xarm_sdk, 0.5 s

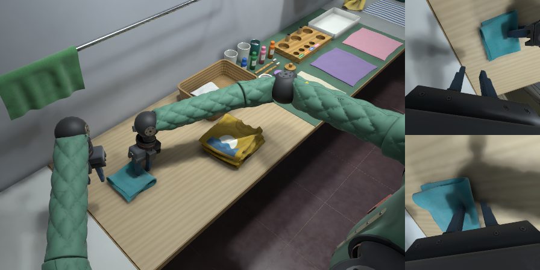R 855 190 20, 0 22 -97, -1 -97 -22, 38. L 838 376 153, -5 -7 -100, -57 -82 9, 33. Base. Camera 144 620 1027, 48 -51 -71, -71 -70 2
right.set_servo_cartesian([855.1, 190.2, 19.7, -167.1, 0.0, -0.4])
right.set_gripper_position(290)
left.set_servo_cartesian([838.3, 375.6, 152.7, 175.0, 0.1, -35.0])
left.set_gripper_position(257)
base.move(0.0, 0.0, 0.0)

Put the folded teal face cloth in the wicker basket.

right.set_servo_cartesian([855.0, 194.7, 17.8, -163.2, 0.1, -0.3])
right.set_gripper_position(220)
left.set_servo_cartesian([838.4, 375.5, 152.8, 175.0, 0.1, -35.0])
base.move(0.1, 0.0, 0.0)
